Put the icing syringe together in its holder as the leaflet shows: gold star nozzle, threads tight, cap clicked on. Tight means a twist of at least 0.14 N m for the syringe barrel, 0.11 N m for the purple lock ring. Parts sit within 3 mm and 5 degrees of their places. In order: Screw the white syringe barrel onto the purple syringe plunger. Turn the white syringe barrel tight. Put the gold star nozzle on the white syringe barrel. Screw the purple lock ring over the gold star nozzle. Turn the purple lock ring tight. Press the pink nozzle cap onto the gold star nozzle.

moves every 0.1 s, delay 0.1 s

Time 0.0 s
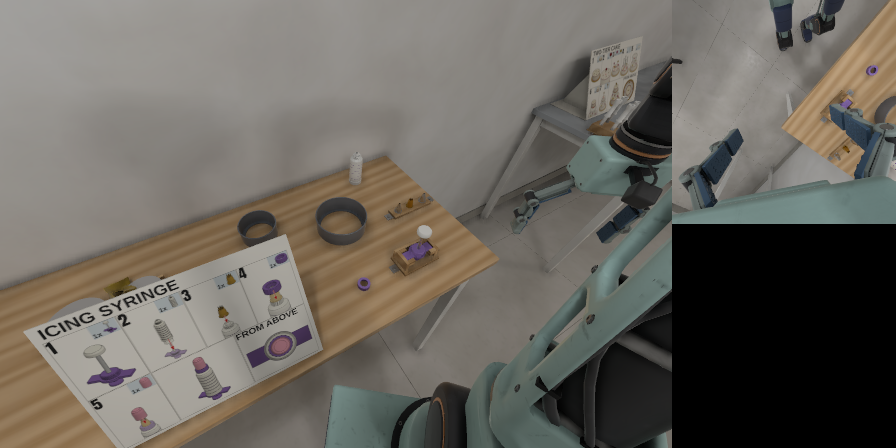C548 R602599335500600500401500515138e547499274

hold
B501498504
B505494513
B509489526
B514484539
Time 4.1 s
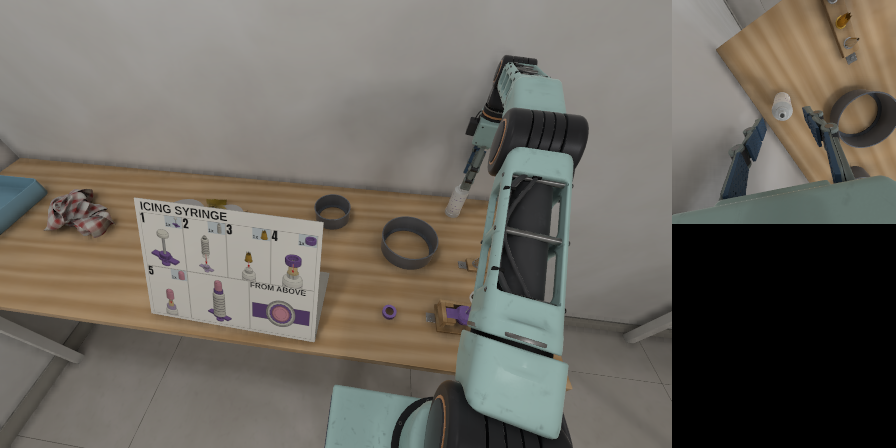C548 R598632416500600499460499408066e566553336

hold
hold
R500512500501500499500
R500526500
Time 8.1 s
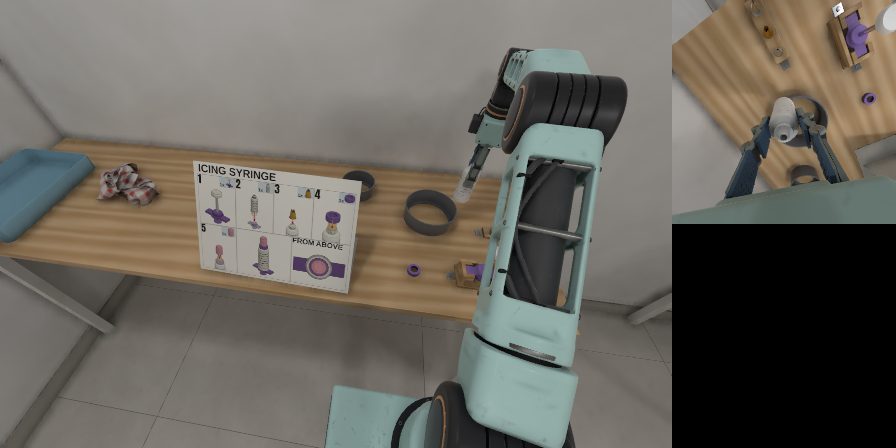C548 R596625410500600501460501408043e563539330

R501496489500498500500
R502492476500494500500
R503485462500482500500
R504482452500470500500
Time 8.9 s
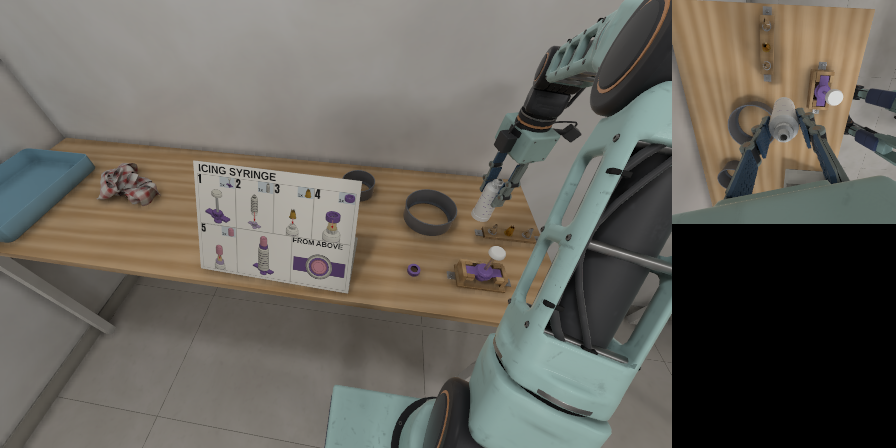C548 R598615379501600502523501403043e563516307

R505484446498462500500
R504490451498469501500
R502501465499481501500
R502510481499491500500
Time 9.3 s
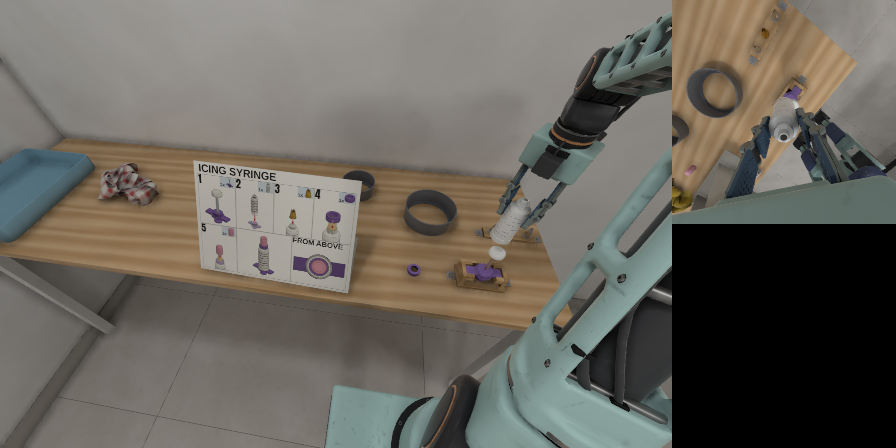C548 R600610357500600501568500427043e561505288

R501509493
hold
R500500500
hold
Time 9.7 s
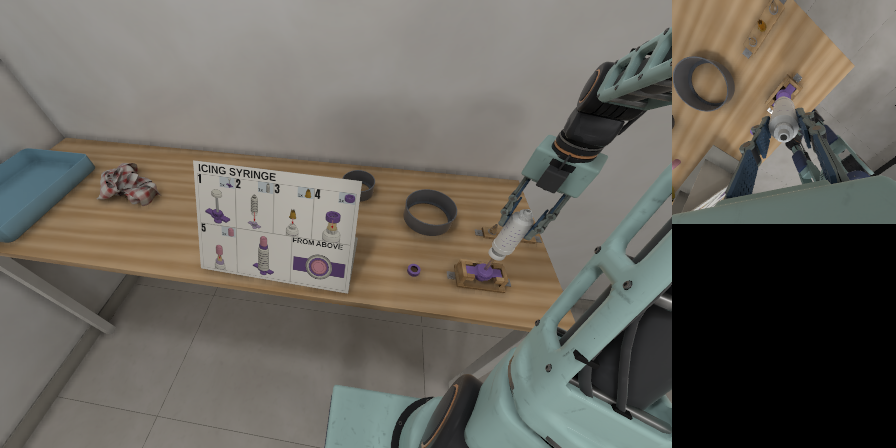C548 R600613354501600500571500430043e560504286

hold
hold
hold
R501500501
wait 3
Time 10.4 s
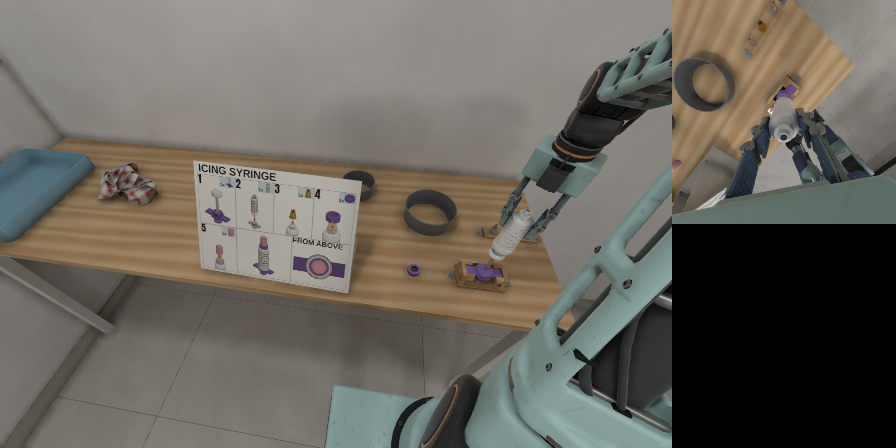C548 R600613354501600500571500430043e560504286

R499508499
R498518499500500501500
R499525499
R500529500
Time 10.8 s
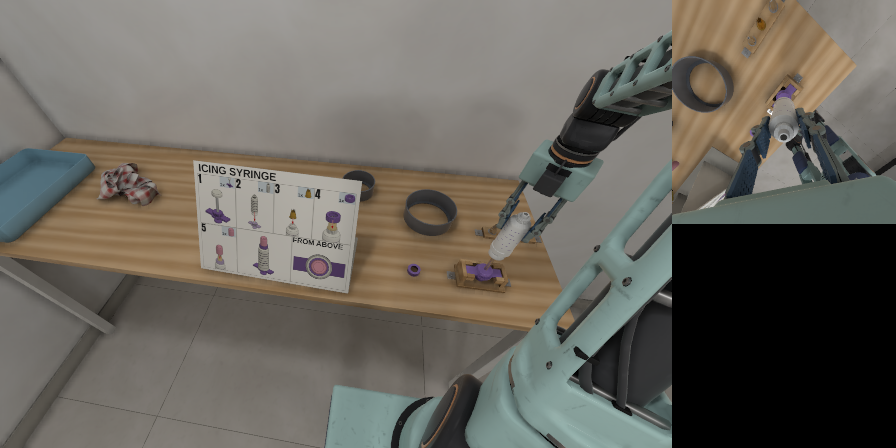C548 R600616354500600500571500430043e561505287

R500535500
R499541500
R500535500
R500523499500503500500
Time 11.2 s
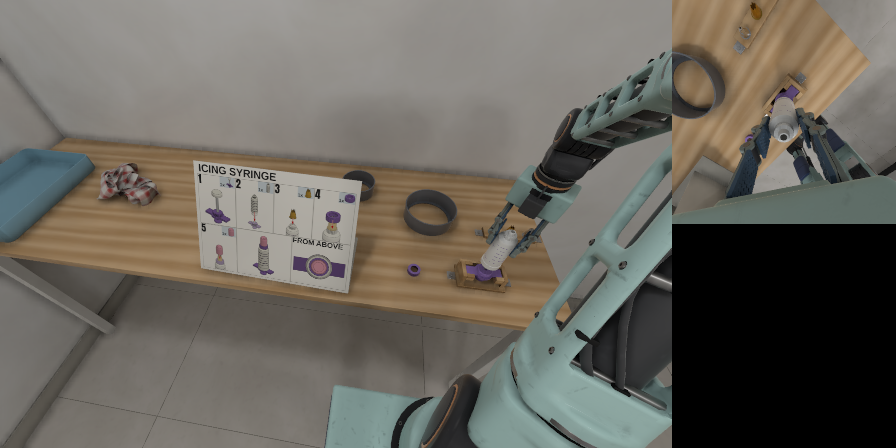C548 R599634354499600500571500430043e567510294

R500511499500523500500
R500504500500544499500e488500508
R500501500500554499500e484499509
R500501500500555499500
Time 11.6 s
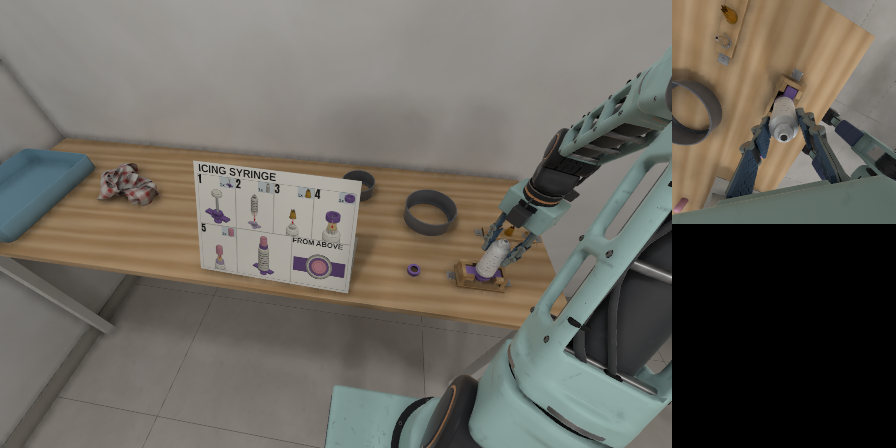C548 R600638354499600500544500410043e566511297

R500501500500555500500
R500501500500555500500
R500501500499556500500
R500501500499557500500
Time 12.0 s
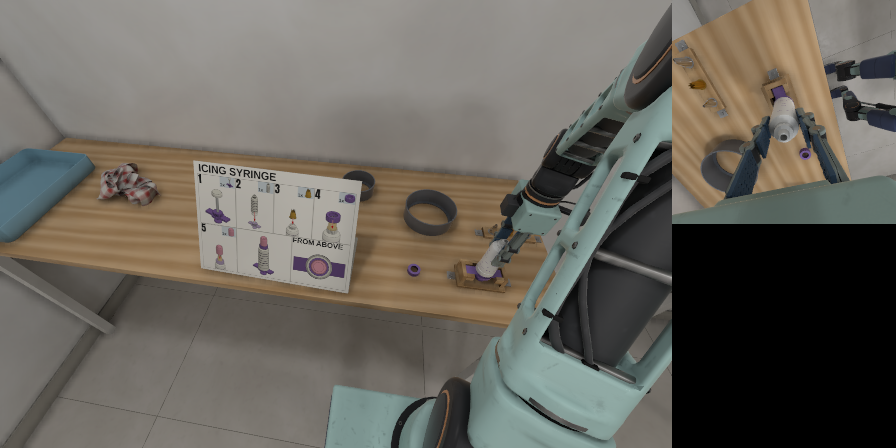C548 R600638354500600501455501411043e559511301

R500501499499555500500
R500501499500555500500
R500501499499555500500
R500501500499555500500e484505512
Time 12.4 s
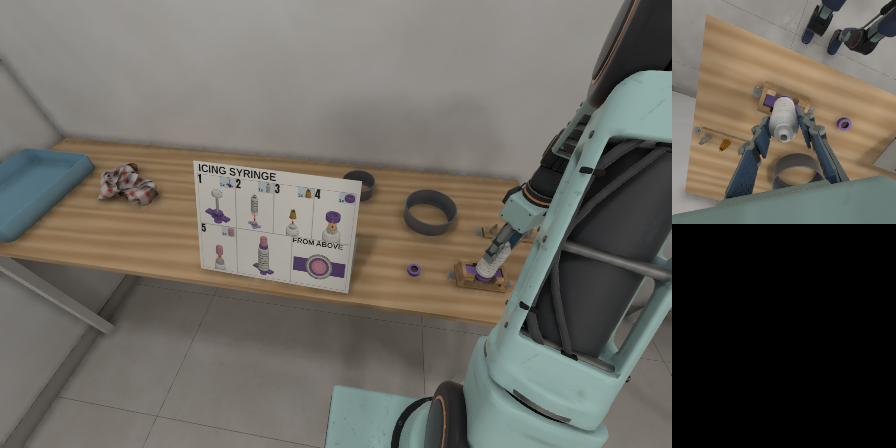C548 R600638354501600501407501464043e555511303

R500501500499555500500
R500501500500555500500
R500501500500555500500
R500501500500555500500
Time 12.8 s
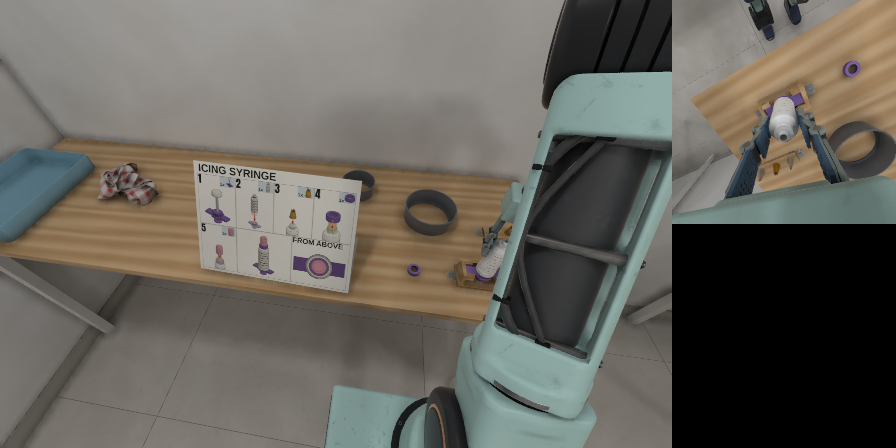C548 R600638354501600500411501545043e549513307

R500501500500556500500
R500501500500556500500e484508514
R500501499500555500500
R500501500499555500500
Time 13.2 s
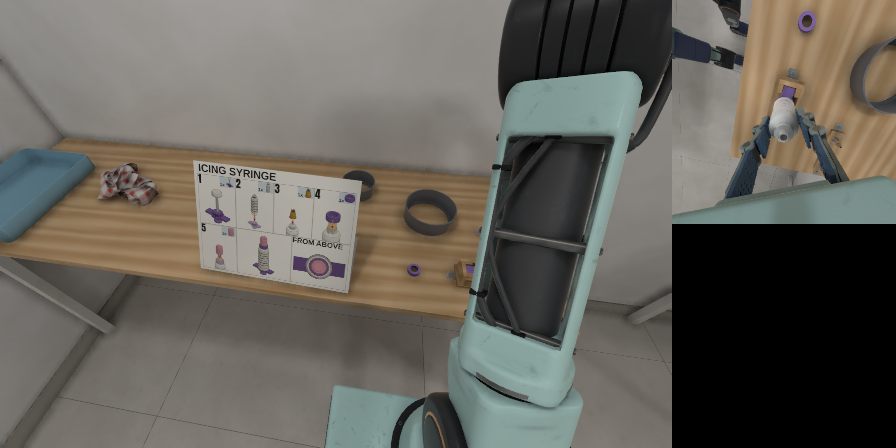C548 R600638354500600500482500598043e541516313

R500501499499556500500
R500501500500555500500
R500501500500556500500e483514513
R500501500499556500500
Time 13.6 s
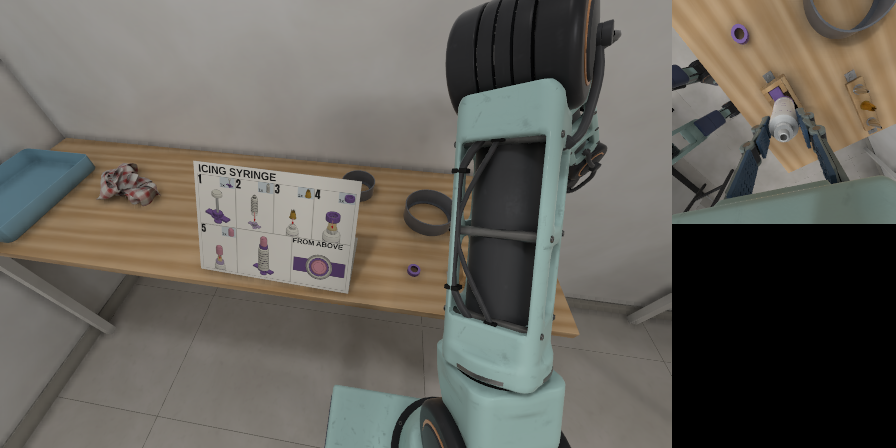C548 R600639354500600500552500585043e537519317

R500501500499555500500
R500501499500555499500
R500501499500555500500
R500501500499555500500e485519515
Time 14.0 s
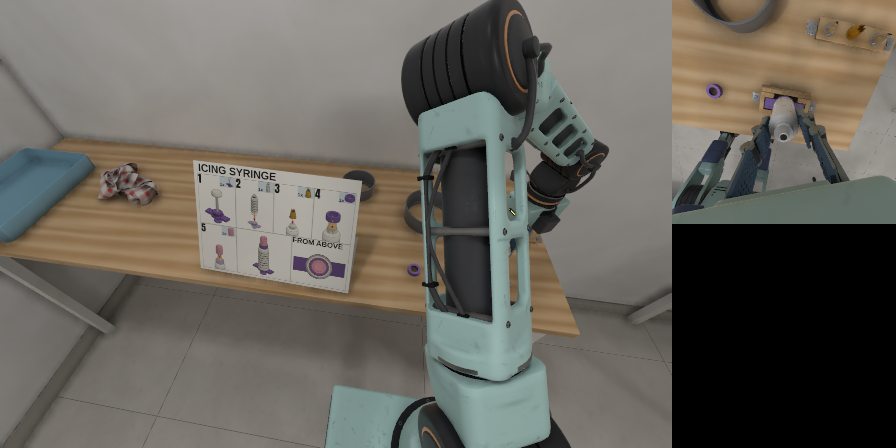C548 R600638354500600500598500518043e530525322

R500501500499554500500
R500501500499554499500
R500501499500555500500
R500500499500552500500e488520511
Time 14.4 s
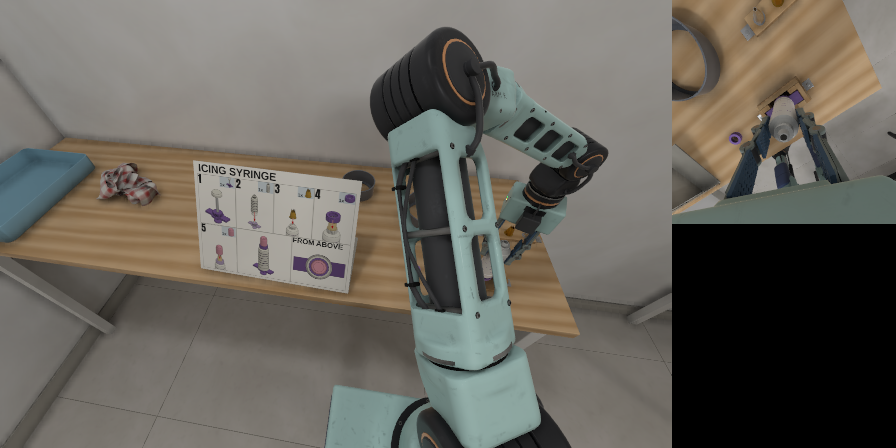C548 R600638354500600501573501432043e523534329

R500500500499532500500
R500500500499512500500
hold
hold
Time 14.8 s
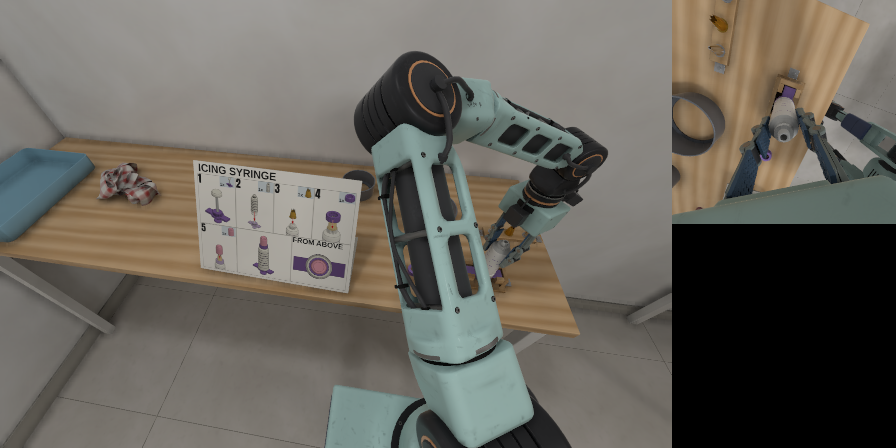C548 R599638354500600500542501409043e520538331

hold
R500500500499500500512
hold
hold
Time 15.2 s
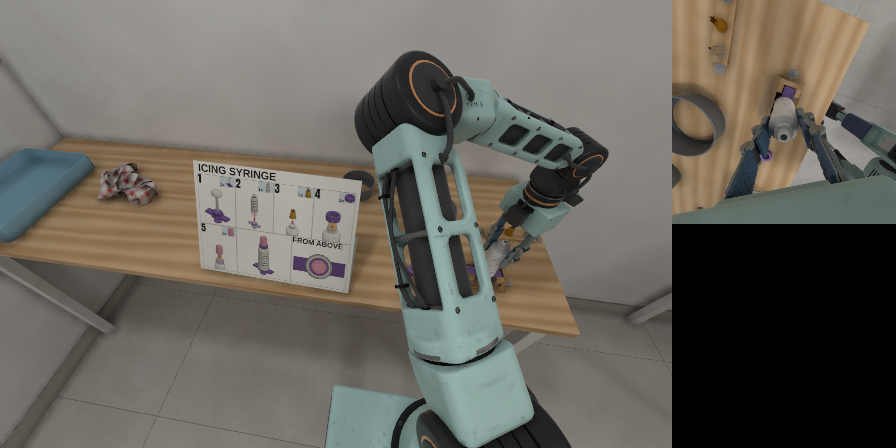C548 R599638354499600500541500409048e520538331

hold
R500500500500496499500
R500500500500477499500
R500500500500456500500
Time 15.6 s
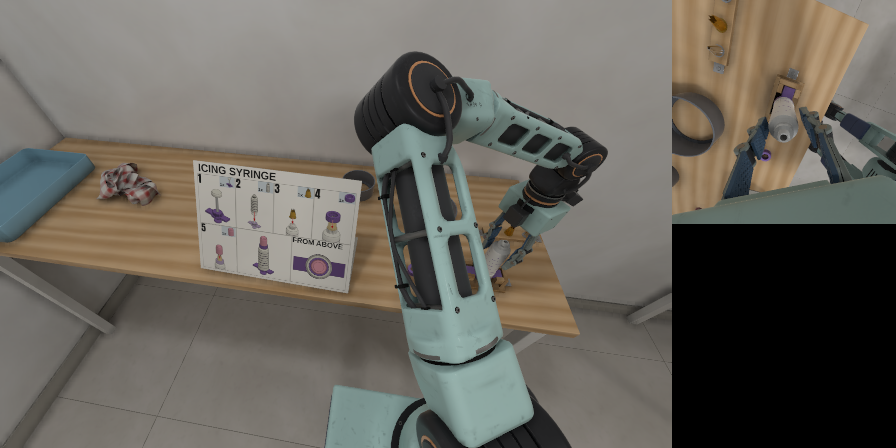C548 R600638354500600500547500412056e521537330

R501500500500446500500
R501500500500444500500
R499499500500444500500e513483489
R500499500500444501500
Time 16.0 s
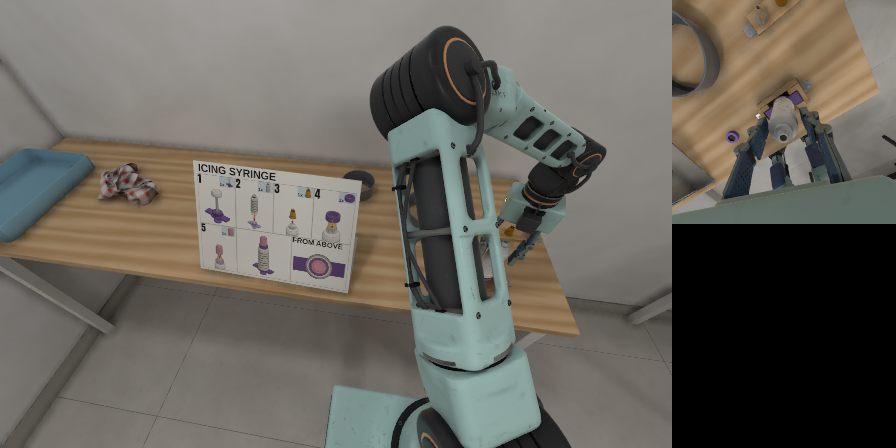C548 R600638354500600500593499462055e525530326

R500500500500444501500
R501500500500444500500
R500499500500445500500
R499499500500444500500e514487488
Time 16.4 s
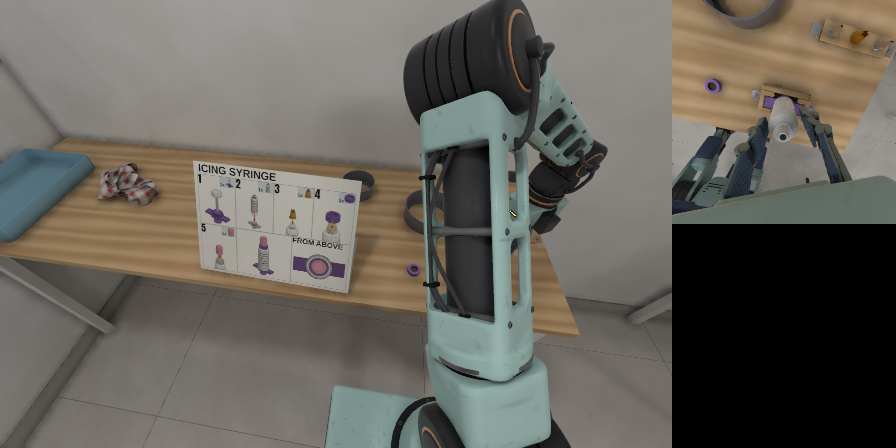C548 R600639354500600500590500544056e532524321

R500500500500444500500
R500500500500444500500
R500500500500444501500
R500500500500444501500
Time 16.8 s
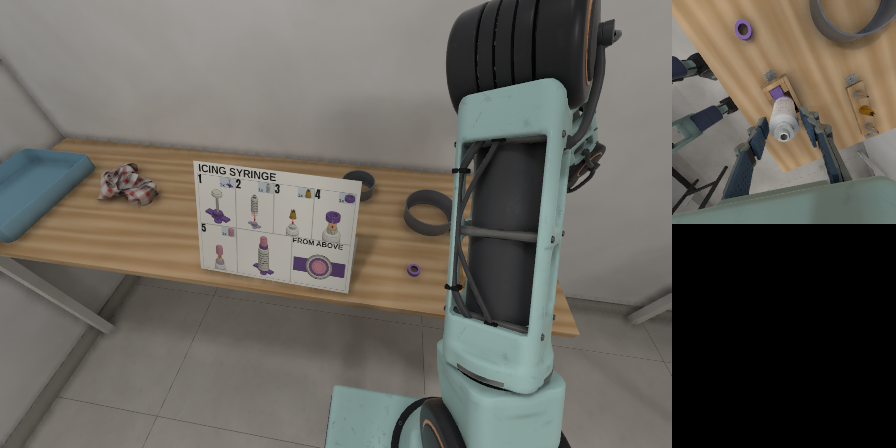C548 R600639354501600500528500596055e538518316

R500500500500445500500
R500500500500444500500e513494490
R500500500500445501500
R500500500500444501500
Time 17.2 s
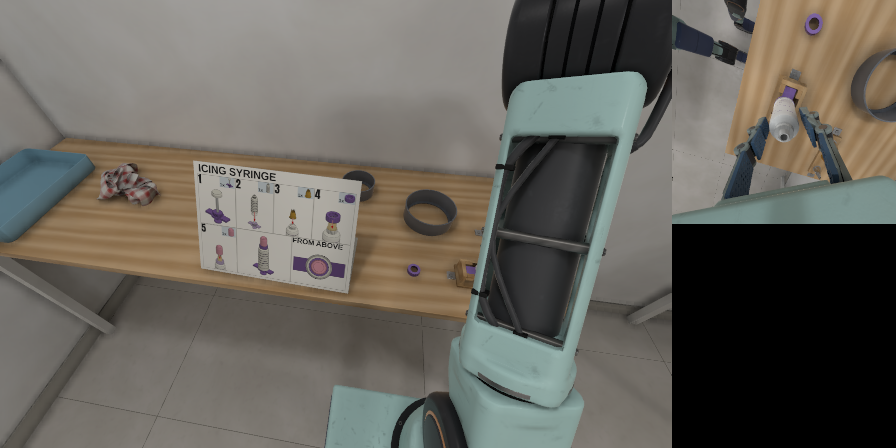C548 R600639354501600500447501585056e545515311

R500499500500444500500
R500500500500444500500
R500500500500445501500
R500500500500445501500e511497493
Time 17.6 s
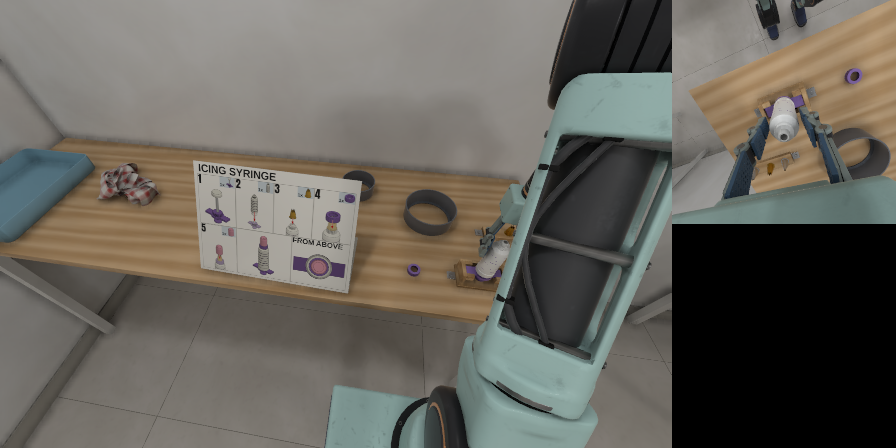C548 R600638354501600500401501516056e552512306

R500500500501445500500
R499500500501444500500
R500500500500445500500
R500500500500445500500
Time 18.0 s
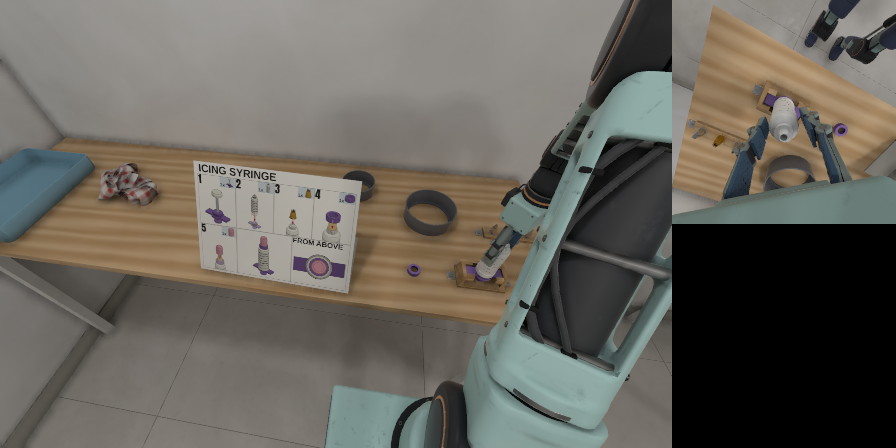C548 R600639354500600500422500438055e557511303

R500500500500444500500
R500500500500445500500
R500500500500444500500
R500500500500444500500e510500494
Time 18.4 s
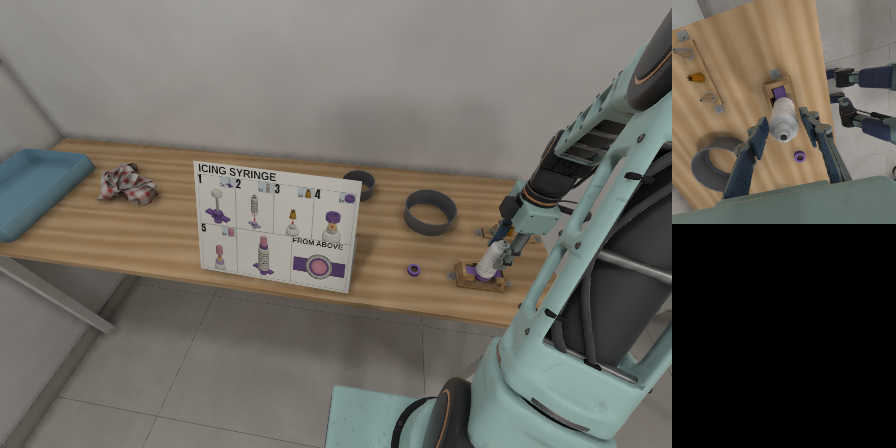C548 R600639354500600500504500400055e564511299

R500500500500444501500
R500500500500448501479
R500500500500468500500
R500500500500489500500
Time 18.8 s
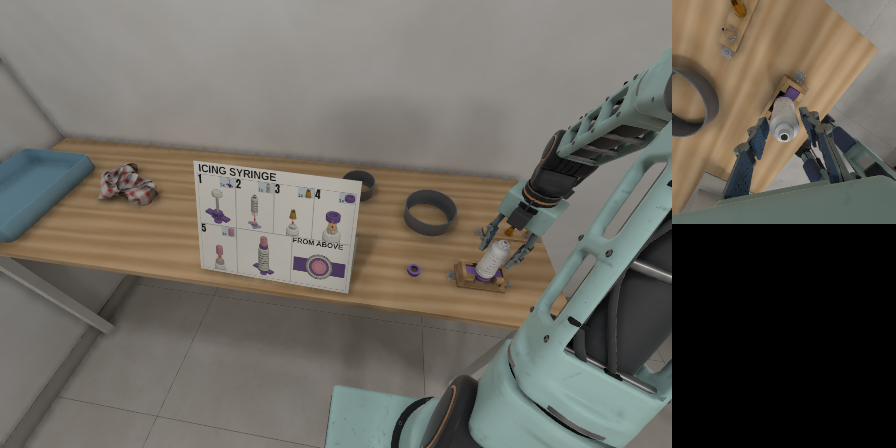C548 R600639354500600499573500432054e568511296

hold
hold
hold
R500500500501504500500
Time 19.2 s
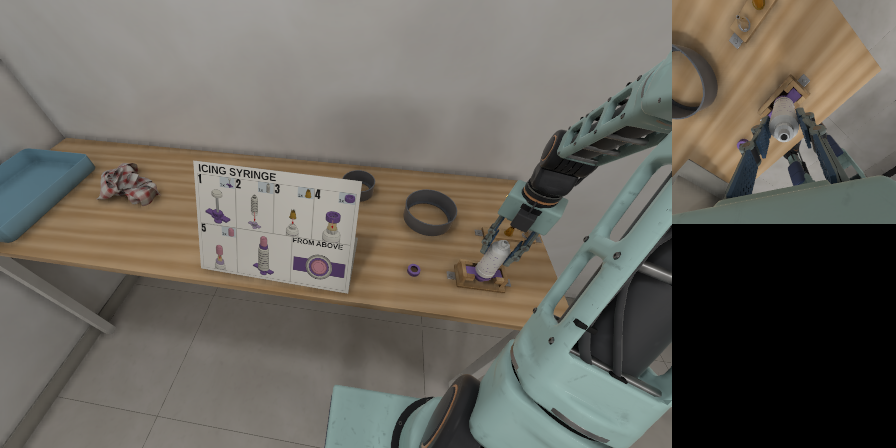C548 R600639354500600499576500435044e568511296

R500501500500523500500
R499501500500544500500
R499501500500554500500
R500501500500556500500
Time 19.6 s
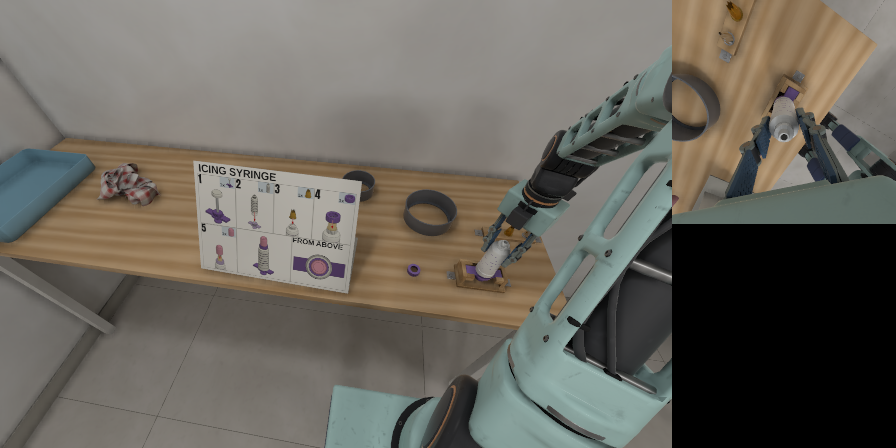C548 R600639354500600500550500413044e566511297

R500501500499556500500
R500501500499555500500
R500501499499555500500
R500501499499556500500
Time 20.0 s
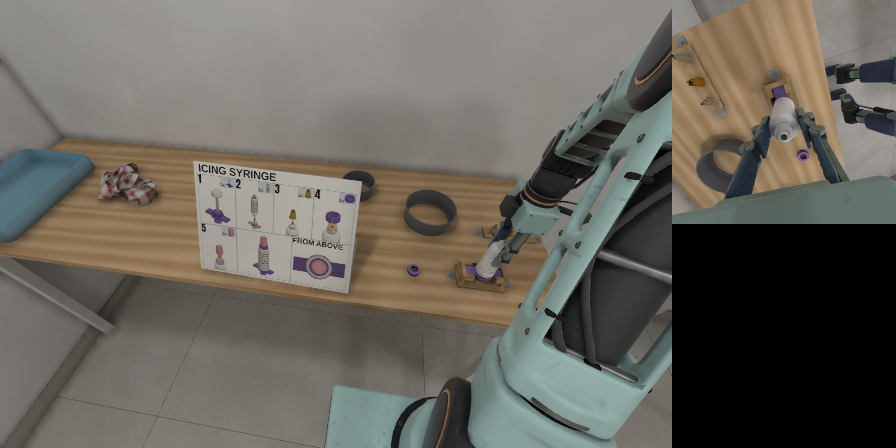C548 R600639354500600500459500409044e560511301

R500501499499557500500
R500501500500556500500
R500501500499556500500
R500502500499556500500
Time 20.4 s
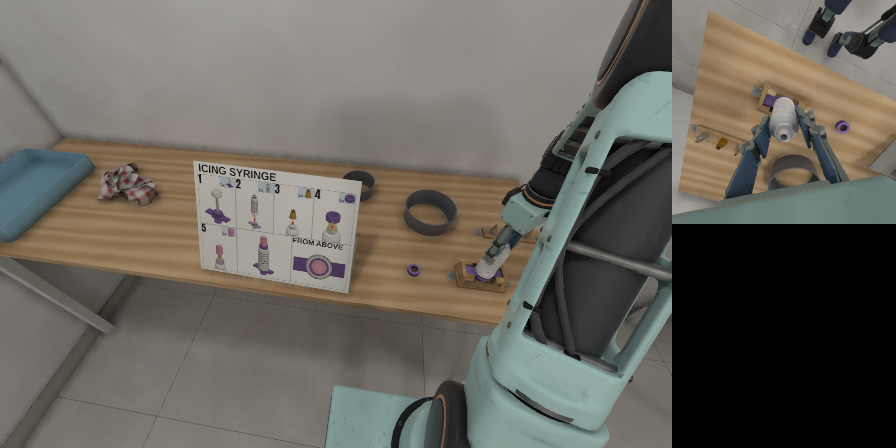C548 R600639354500600500408500460044e557511303

R500502500499556500500e484504511
R500502500500556500500
R500502500499555500500
R500502500499555500500
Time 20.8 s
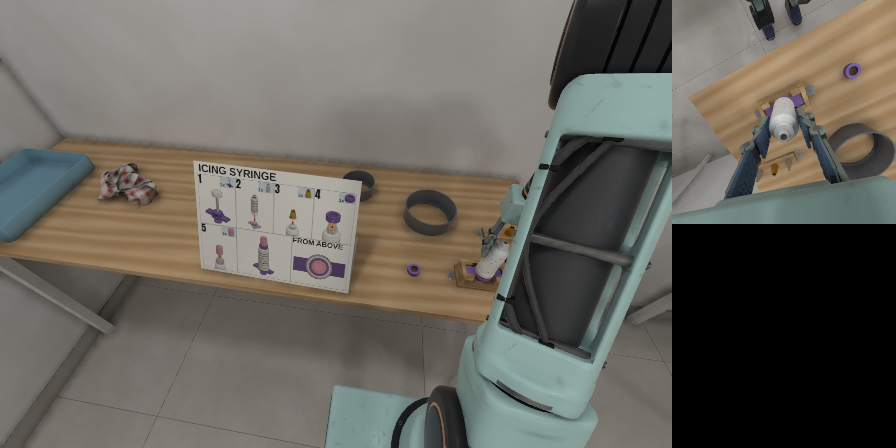C548 R600639354500600500410500543044e551513308

R500502500500555500500
R500502499500556500500
R500502500499557500500e482509513
R500502500499556500500
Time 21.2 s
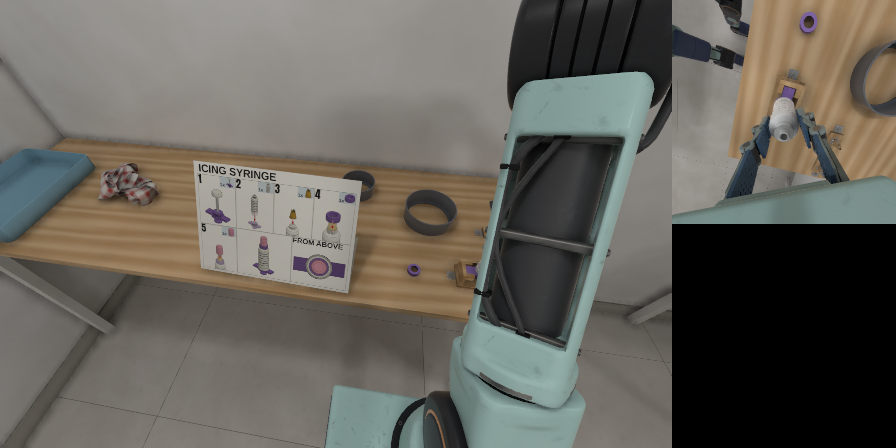C548 R600639354500600501471499596044e545515312

R500502500499555499500
R500502499499556499500
R500502499499555500500
R500502499499555500500e482514514
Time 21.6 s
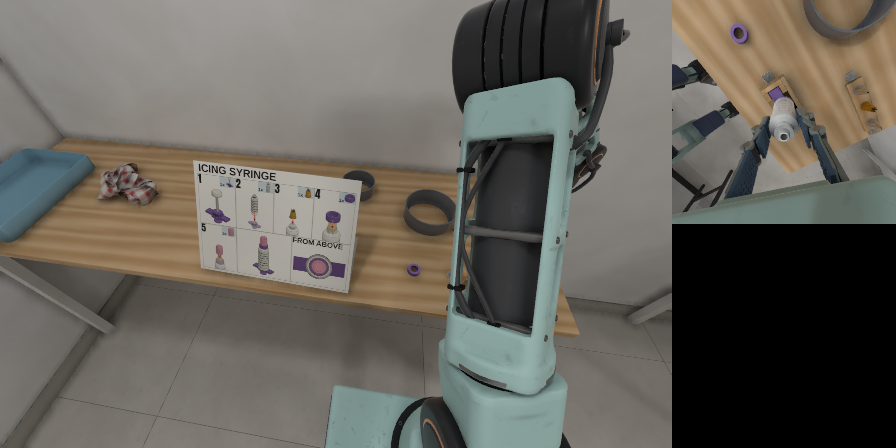C548 R600639354500600500552500585044e538519317

R500502500499556500500
R500502500499555500500
R500502500499555500500
R500502499500556500500
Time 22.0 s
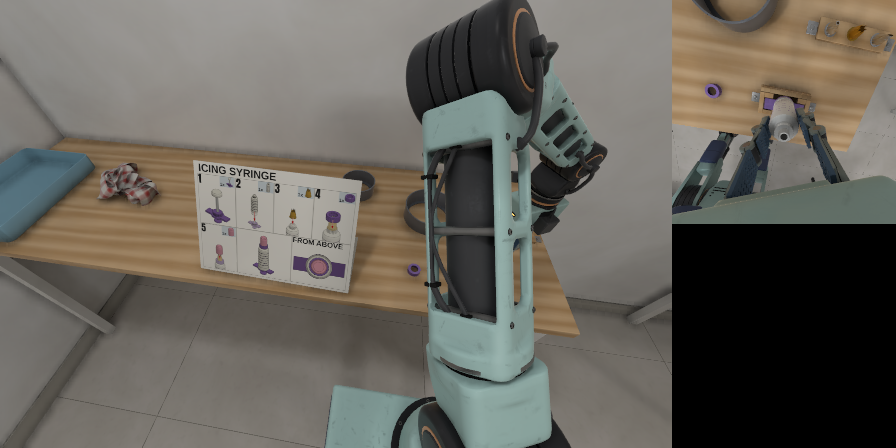C548 R600639354500600500598500519044e531525322

R500502499500556499500e483519514
R500502499499556500500
R500502499499557500500
R500501499499551500500
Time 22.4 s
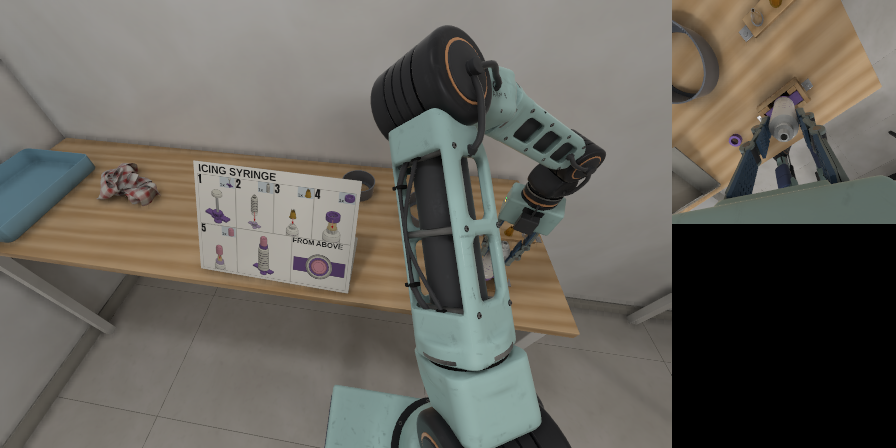C548 R600639354500600501579500439044e524532328

R500501499499532500500
R500501500499512500500
hold
R500501499
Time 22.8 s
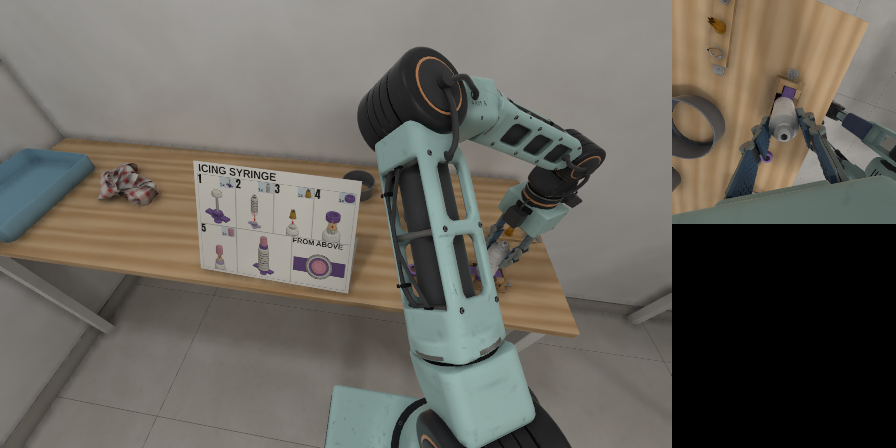C548 R600639354500600500540500408044e521537330

R500501499500500500512
hold
hold
hold
